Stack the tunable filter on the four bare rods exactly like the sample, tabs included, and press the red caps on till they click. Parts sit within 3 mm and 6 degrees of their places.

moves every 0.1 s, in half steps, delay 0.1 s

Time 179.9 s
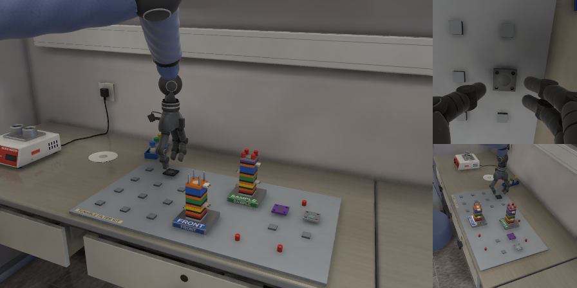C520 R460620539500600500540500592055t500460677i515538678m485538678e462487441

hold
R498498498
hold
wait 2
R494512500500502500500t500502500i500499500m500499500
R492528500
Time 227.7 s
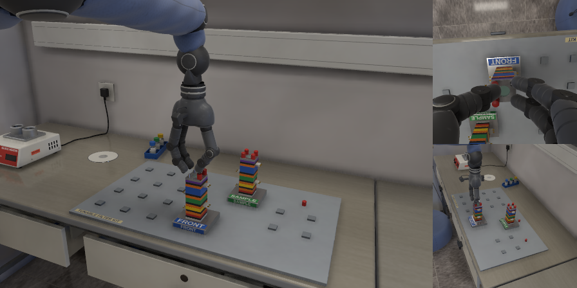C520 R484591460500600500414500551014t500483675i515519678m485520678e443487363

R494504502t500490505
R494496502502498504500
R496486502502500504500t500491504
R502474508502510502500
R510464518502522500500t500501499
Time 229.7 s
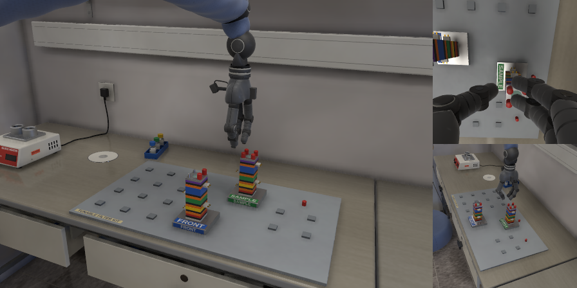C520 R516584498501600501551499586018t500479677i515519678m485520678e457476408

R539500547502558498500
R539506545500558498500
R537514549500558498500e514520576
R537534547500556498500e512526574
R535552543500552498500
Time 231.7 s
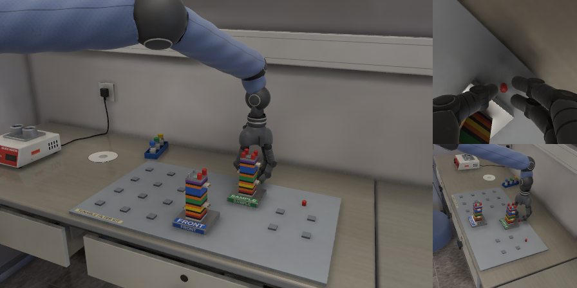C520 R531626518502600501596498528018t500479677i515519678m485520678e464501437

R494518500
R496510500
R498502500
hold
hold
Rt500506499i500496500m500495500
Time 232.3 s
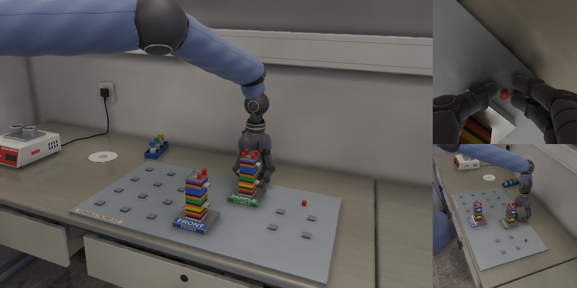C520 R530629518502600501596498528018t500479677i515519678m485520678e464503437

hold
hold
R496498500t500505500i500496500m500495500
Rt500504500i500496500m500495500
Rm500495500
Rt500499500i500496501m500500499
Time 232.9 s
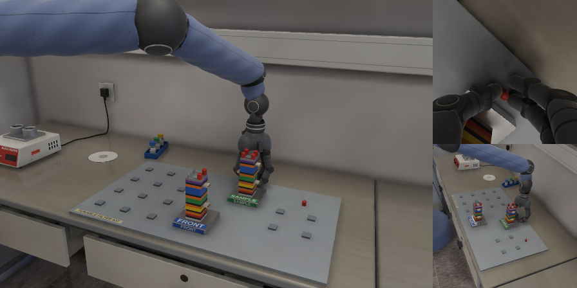C520 R530629518502600501596498528006t500485677i515513678m485514679e464503437

Ri500496500m500501499
Ri500495500
Rt500502499i500499499m500497499
Rt500503499
hold
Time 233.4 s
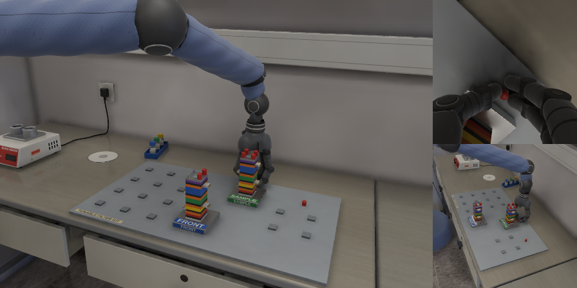C520 R530629518502600501596498528005t500484676i515508678m485515678e464503437

R498484500
R498460500
R498428500e498470504
R496402500e496456502
R496388500e494448502
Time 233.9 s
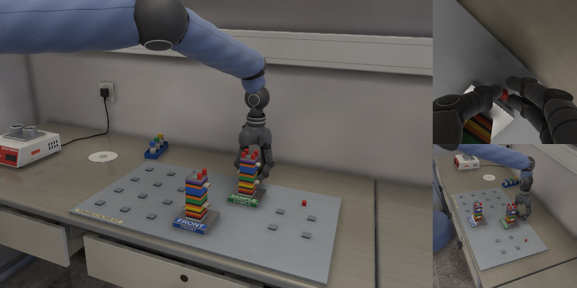C520 R530619518502600501596498528004t500485676i515509677m485514678e464496435

R498384500
R494386494498496500500
R484392486498486500500
R471410473498470500500e489452470
R457442457498454502500e489464450
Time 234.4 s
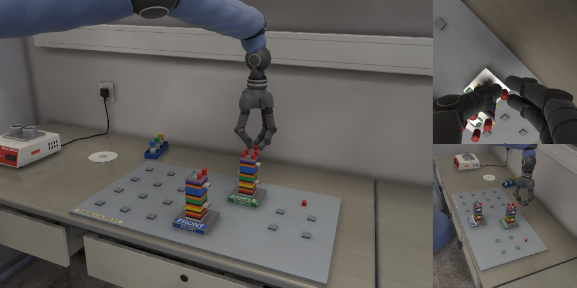C520 R528590516503600501593497535004t500485676i515510677m485514678e461481427

R449470449498446502500e491482438
R449488445500444502500e490492432
R449496447500442502500e490496434
R447496447498442500500e489496436
R447496447498442500500
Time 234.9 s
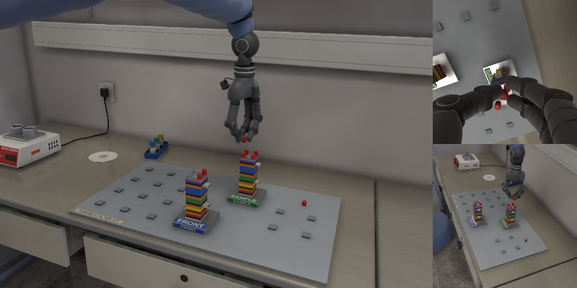C520 R516584502502600502564497577004t500485676i515510677m485514678e457477407

R447498447500442502500
R447498447500444502500
R447496447498444502500
R447496447498442502500e483504442
R449496447500442502500e481506440
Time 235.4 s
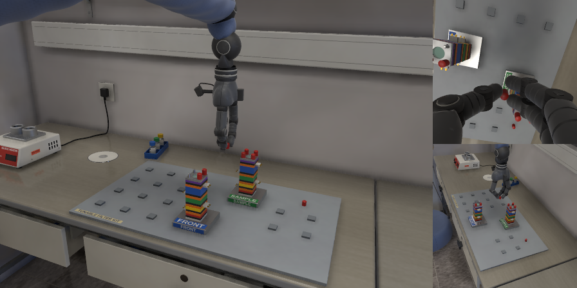C520 R502584487501600502514497599004t500485676i515510677m485514678e453478388

R447496447500442500500e481512440
R447496447498444500500e481516442
R447500447498444502500e481520444
R449504449498444502500e481524446
R457512457498452502500e483524452
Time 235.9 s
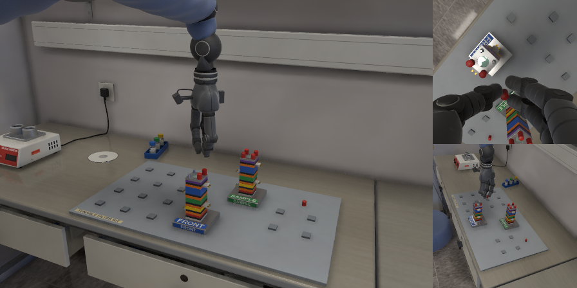C520 R488585473500600502460498592004t500485676i515510677m485514678e447482371

R469522471500468500500
R480522482500480500500
R490512492498492502500
hold
R498496502500500500500
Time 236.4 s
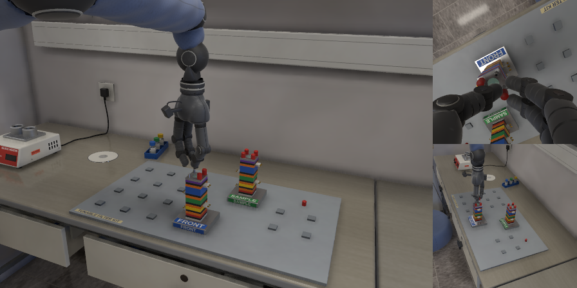C520 R482590467499600502441498581004t500485676i515510677m485514678e445486367

hold
hold
R496502500
R494508502
R496508502
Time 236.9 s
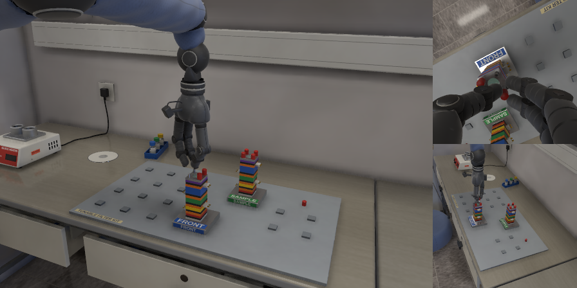C520 R482590467499600502441498581004t500485676i515510677m485514678e445486366

R496506500
R496506500
R496504500
hold
hold
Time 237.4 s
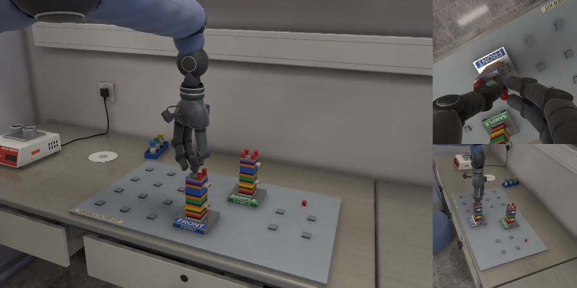C520 R482593467499600502441498581004t500485676i515510677m485514678e445487366

hold
R498500500t500501500m500498500
R498502500t500501500m500499500
Rt500498500i500502500m500502500
R496496500t500497500i500503500m500503500
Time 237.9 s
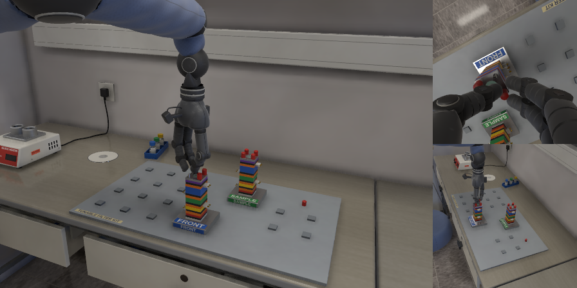C520 R482593467499600502441498581004t500485676i515510677m485514678e446487367

R496488500t500496500i500505500m500504500
R496482500t500495500i500508500m500504500
R494480506t500497500
R494480514i500505501
R492484520
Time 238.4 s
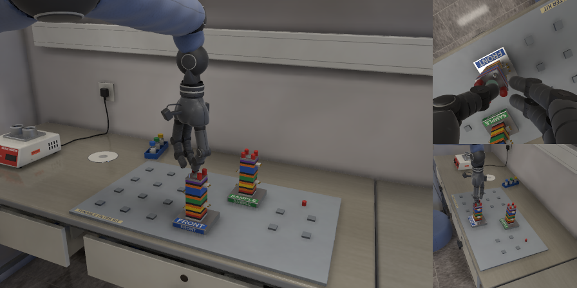C520 R482590468499600502441497581016t500479676i515517677m485519678e446486367

R491488524e506484520
R492496518i500501500
R494500510
R496506502
R498508498
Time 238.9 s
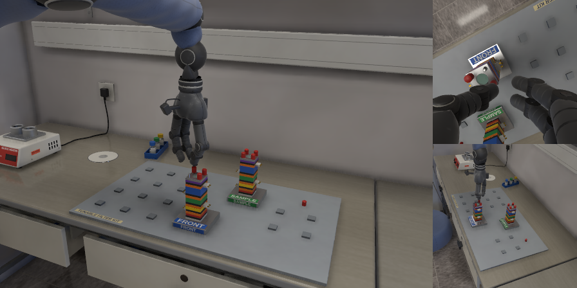C520 R481590472499600502441498581017t500479676i515519678m485519678e447483371

R498512498
R498516498t500498501
R498522500
R498524500t500497502
R496524500t500496503
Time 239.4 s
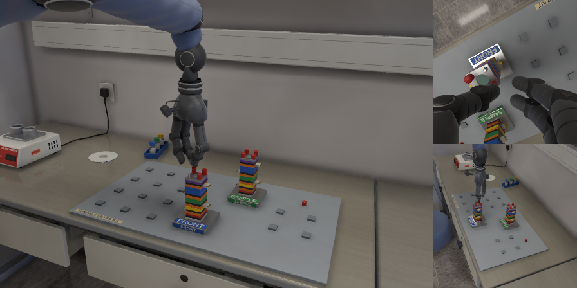C520 R481590472500600501441499581016t500481675i515520678m485519678e447484371

hold
Rt500495504
Rt500494504
R496522500t500494505
R496514500t500493505
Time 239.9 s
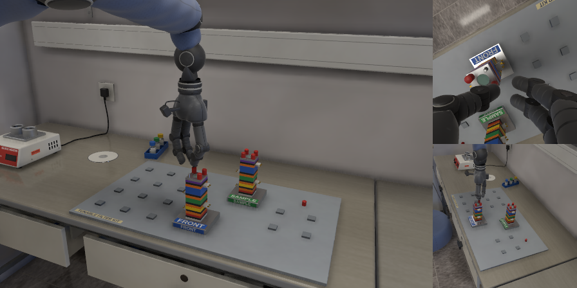C520 R481590471500600500441500581015t500482675i515520678m485519678e447483372

R496506500t500492505
R496498500
R498490502
R510476504t500493502
R528464505t500500499
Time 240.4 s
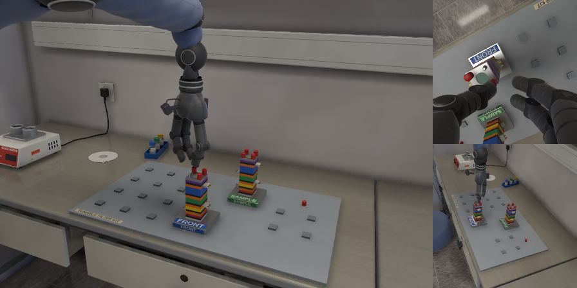C520 R482588472499600502441498581023t500474680i515520678m485519678e447483371

R558468511500498500500t500504498e509478528
R588482518500496500500t500505498e517474550
R605492522500496500500t500503498e521478562
R606498520500496498500e524486567
R606498520500496498500e524490571
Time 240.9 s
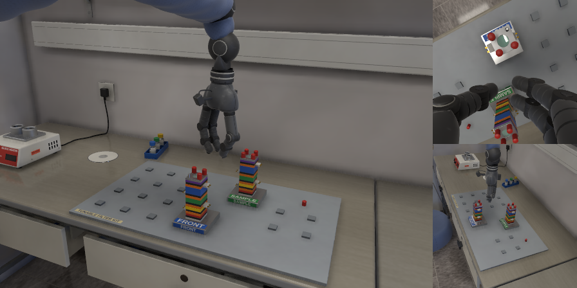C520 R506584477498600502439497579018t500479677i515520678m485519678e451477385

R604498518500496498500e524492577
R604498518500496496500e524496583
R606502520500496496500e526504593
R602516520500496496500e526512599
R598534520
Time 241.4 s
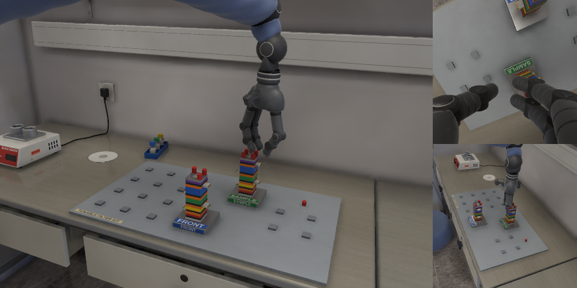C520 R535586482497600502436497577018t500479676i515520678m485519678e457476408

R590552518500498496500
R580568514500496496500
R566580513
R556588511500498496500
R550590509
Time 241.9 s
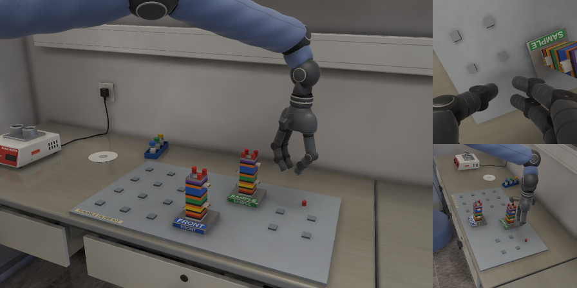C520 R556605486498600502434497575018t500479676i515520678m485519678e463490433

R546588507500498496500
R536572507
R522548506
R508522502500500498500
R498504500
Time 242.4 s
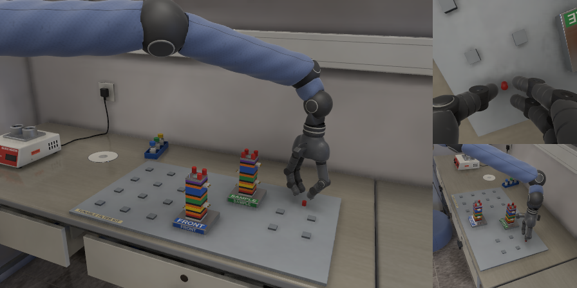C520 R566622487498600502433498574018t500479676i515520678m485519678e463506449

hold
hold
R494510498e499542524
R492522496e498552522
R490528496e500548520
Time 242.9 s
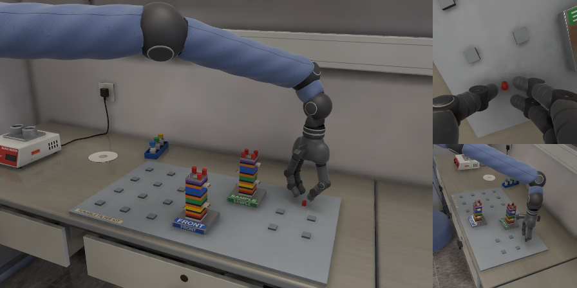C520 R566624487499600502433498574018t500479676i515520678m485519678e464510449

R492524496
R492518498
R492512500
R494504500
hold
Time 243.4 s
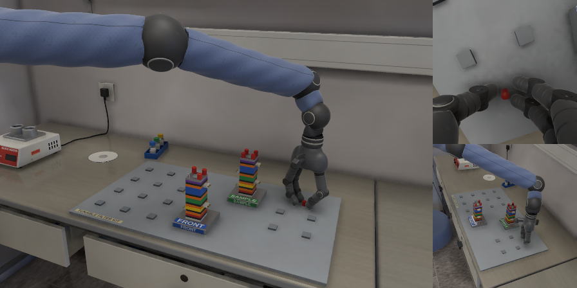C520 R565629487499600502433498574018t500479676i515520678m485519678e464513449

hold
Rt500503501i500496500m500495500
Rt500504501i500495500m500494500
hold
Rt500506500i500495500m500494500
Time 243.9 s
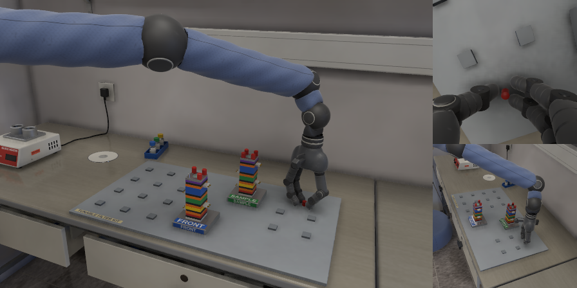C520 R566629487499600501433499574012t500480677i515516678m485514678e463513450

Rt500506500i500495500m500494500
Rt500507499i500495500m500494500
Rt500503499i500495500m500499499
Ri500495500
Rt500506498i500499499m500496498
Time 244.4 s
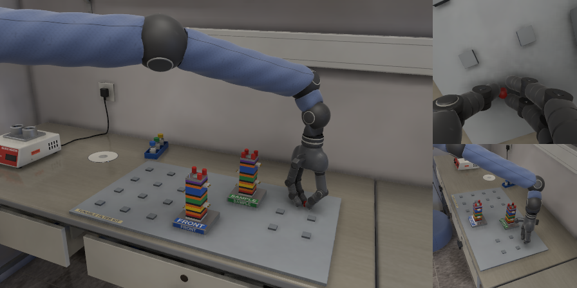C520 R566629487499600501433499574006t500481678i515509678m485511678e463513450

hold
R492498502
R490478502
R490452500
R490418494
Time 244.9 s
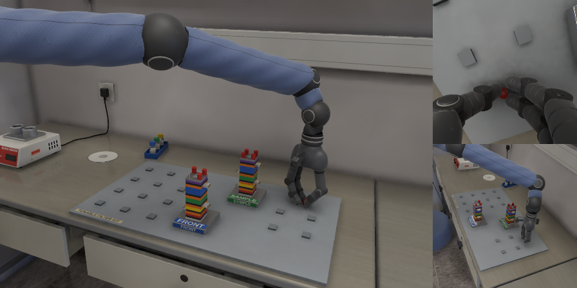C520 R565625487499600501433498574004t500484677i515509677m485511679e464510448

R480400492
R458402487
R436416479
R417434472e492448396
R405450470e488460396
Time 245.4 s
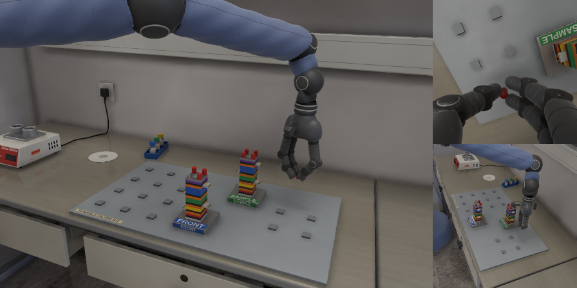C520 R553602483500600502433499574004t500484677i515509677m485511679e462491423

R401458470
R401458470
R401458468
R399460468
R401462468e476494425
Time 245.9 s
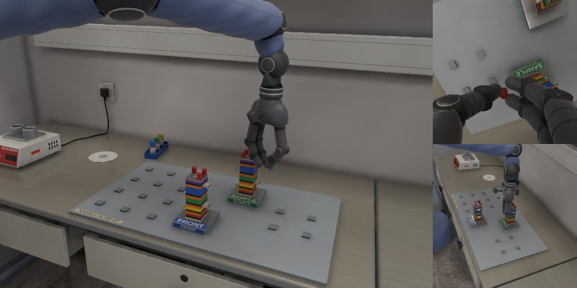C520 R527591475500600502433499574004t500484677i515509677m485511679e456486393

R399462470
R397468468
R397478468e472510431
R395486466e471502437
R395494466e471498443
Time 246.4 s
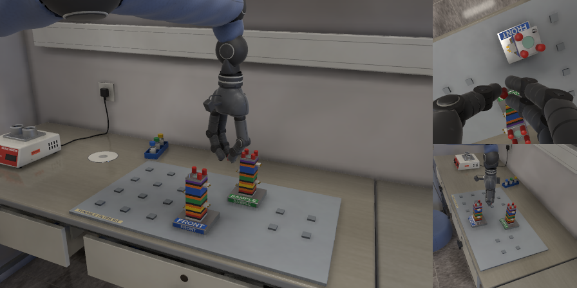C520 R500584466500600502433498574004t500484677i515509677m485511679e448486371

R395502468e471504443
R403508470e473506451
R429520478498500502500
R460528487
R482520494
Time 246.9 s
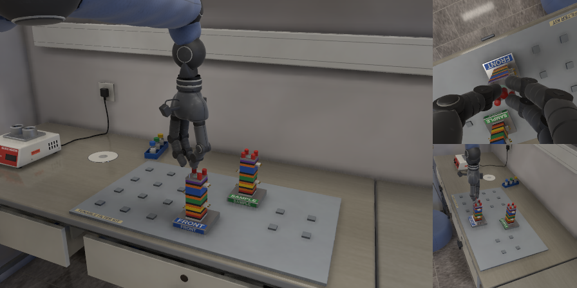C520 R480588460500600502433499574004t500484677i515509677m485511679e442489360

hold
hold
hold
hold
R496504502
R496510504
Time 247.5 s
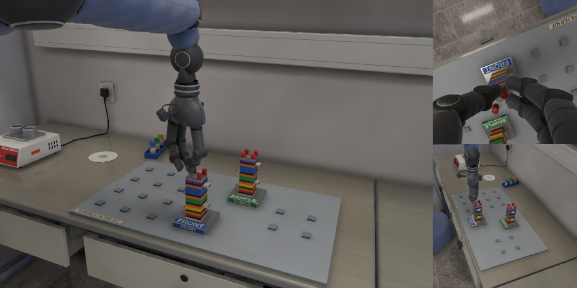C520 R479590460499600501433498574004t500484677i515509677m485511679e442489360

R496510504
R496506502
R496504500
R496504500
hold
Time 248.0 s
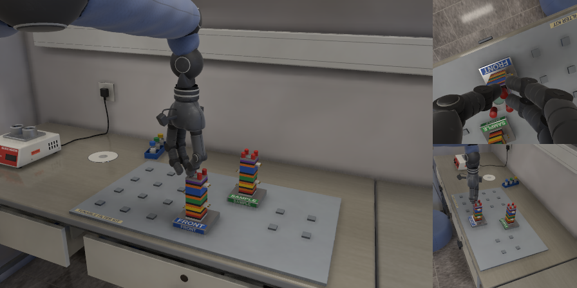C520 R479593460499600501433498574004t500484677i515509677m485511679e442490360

hold
hold
R498498500t500501499m500497499
R498500500t500501500m500499500
R496500500t500498500i500502500m500502500
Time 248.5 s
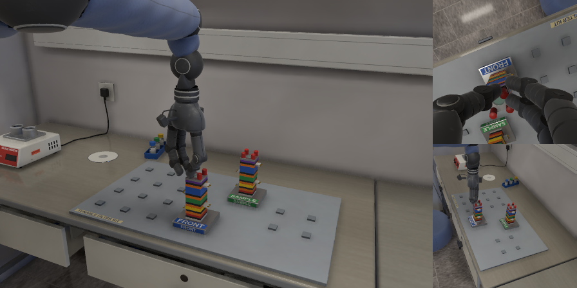C520 R479593460499600501433498574004t500483677i515509677m485511679e442490360

R496496500t500497500i500503500m500503500
R496488500t500496500i500505500m500504500
R496482502t500495499i500508500m500508499
R494478506t500498499m500506499
R492478512i500505501
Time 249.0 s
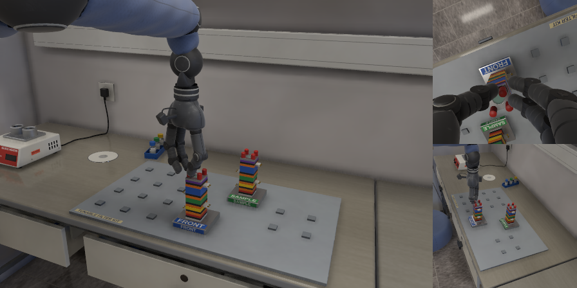C520 R479591460499600501433498574017t500478677i515516677m485518678e442489360

R490482518i500503501
R488490520
R490496516e504490510
R494500508
R496504502
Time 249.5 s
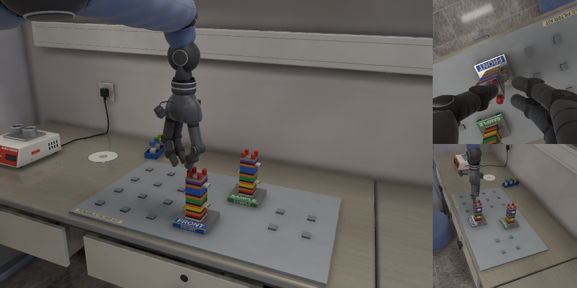C520 R477589465499600501433498574018t500479676i515519678m485520678e444486363

R496510498
R498510498
R498514500
R498518500t500499501
R498522500
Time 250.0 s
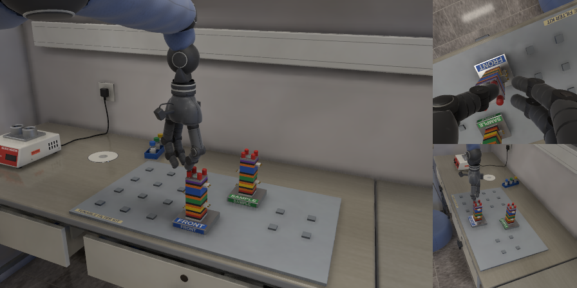C520 R477590464500600501433500574016t500481675i515519678m485520678e444486364

Rt500498503
R496520500t500497503
hold
Rt500496504
R496518500t500490504i500506500m500505500
R496512502t500484504i500509500m500508500
R496504502t500482504
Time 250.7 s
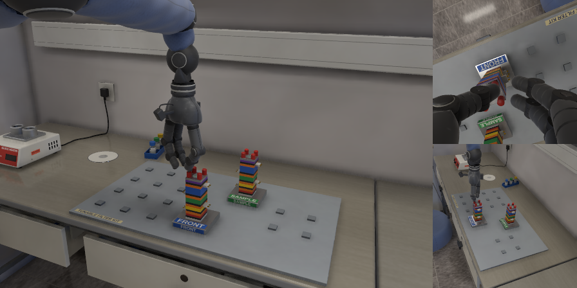C520 R477590464501600500433500574018t500481675i515521678m485522678e444486364

R496494502t500481504
R496484500t500485502
R494466500t500501499
R494452500t500507498e494486494
R494440500t500508498e492468500
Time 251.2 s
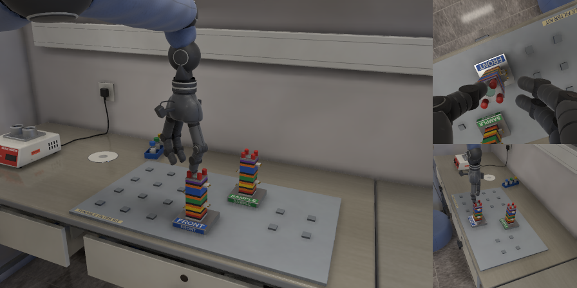C520 R477586465499600501433498574041t500464678i515528678m485528678e443485363

R496430500e488450502
R498426500e484440502
R498426500e482438502
R498436500e486450504
R498454500e490464504
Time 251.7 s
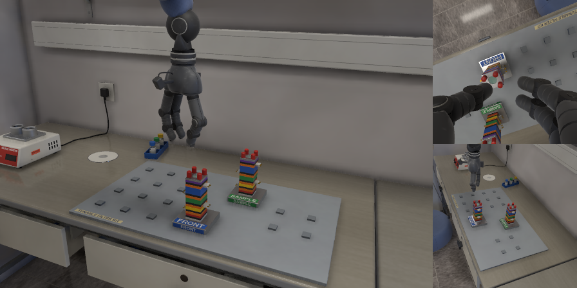C520 R477570465499600502433498574035t500470677i515528678m485528678e440473363

R498476500e496482506
Re500496502
R496496500
hold
hold
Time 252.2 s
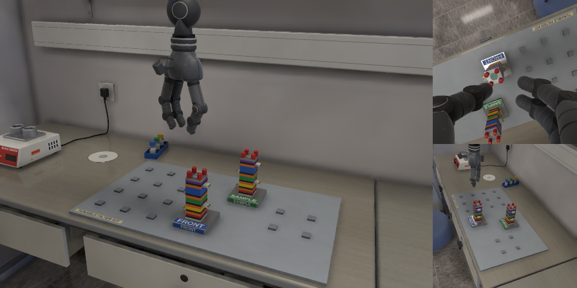C520 R477564465499600501433498574035t500470677i515528678m485528678e438467364

hold
hold
hold
hold
hold
